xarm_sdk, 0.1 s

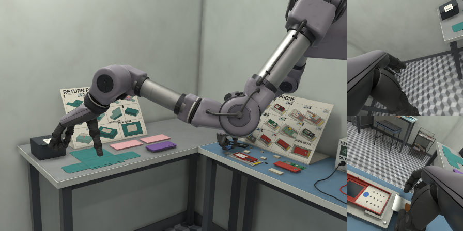R 355 -425 22, -19 12 -97, 54 84 0, 22, tips 15 21 109, 23 71 110, 5 44 74, -11 40 66, -27 37 60. L 592 425 266, 0 0 -100, -100 0 0, 96, tips 15 12 123, 26 -105 124, 5 -106 125, -16 -106 122, -40 -102 103. Base. Camera 45 1195 607, 34 -91 -25, -93 -36 4
right.set_servo_cartesian([355.3, -425.5, 22.0, 179.8, -13.1, 147.7])
right.set_gripper_position(192)
right.move_thumb(15.5, 20.8, 108.9)
right.move_index(23.1, 71.3, 109.8)
right.move_middle(5.0, 43.5, 74.5)
right.move_ring(-11.3, 40.0, 66.2)
right.move_little(-27.0, 37.5, 59.6)
left.set_servo_cartesian([592.5, 424.9, 266.1, -180.0, 0.1, -89.9])
left.set_gripper_position(850)
left.move_thumb(15.0, 12.0, 123.1)
left.move_index(25.9, -105.4, 124.4)
left.move_middle(5.0, -106.2, 125.3)
left.move_ring(-16.1, -106.3, 121.7)
left.move_little(-39.7, -102.0, 103.2)
base.move(0.0, 0.0, 0.0)

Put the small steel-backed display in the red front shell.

right.set_servo_cartesian([354.2, -423.9, 14.1, 180.3, -13.5, 148.8])
right.set_gripper_position(190)
right.move_thumb(14.8, 21.2, 108.3)
right.move_index(23.2, 71.1, 109.4)
right.move_middle(5.0, 43.5, 74.6)
right.move_ring(-11.3, 40.0, 66.3)
right.move_little(-27.0, 37.5, 59.7)
left.set_servo_cartesian([592.2, 424.9, 266.1, -180.0, 0.0, -89.9])
left.move_thumb(15.0, 11.9, 123.1)
base.move(-0.3, -0.1, 0.0)
